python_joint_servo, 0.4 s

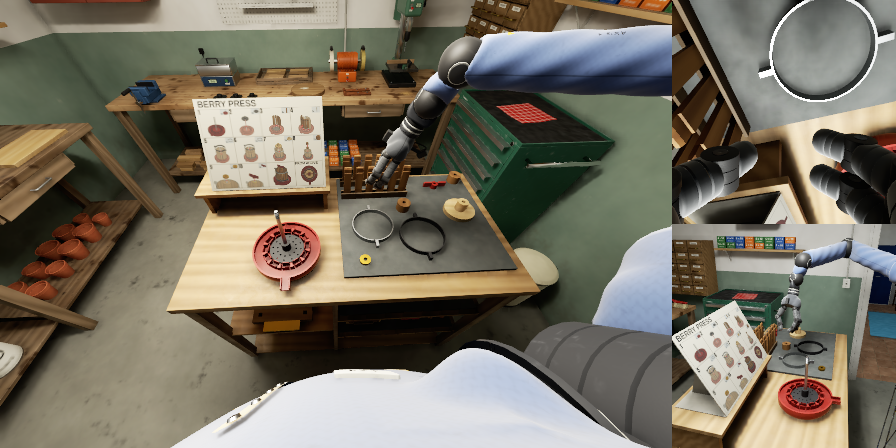R joints 115 60 -115 119 -58 13 -2, 703 -259 1068, 15 37 -92, -90 44 3, 42, tips 0 -33 177, 15 31 178, -15 32 178. Torso joints 729. Base. Head -10 50. Camera 131 -22 1540, 63 -11 -77, -18 -98 0
arm.servo_j([2.014, 1.040, -2.005, 2.078, -1.015, 0.221, -0.030])
arm.gripper.move(0.042)
arm.move_thumb(0.000, -0.033, 0.177)
arm.move_index(0.015, 0.031, 0.178)
arm.move_middle(-0.015, 0.032, 0.178)
torso.move(0.729)
base.move(0.000, 0.000, 0.000)
head.move(-0.182, 0.870)

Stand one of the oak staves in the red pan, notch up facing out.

arm.servo_j([2.038, 1.036, -2.069, 1.794, -1.111, 0.442, -0.524])
arm.move_thumb(0.000, -0.033, 0.176)
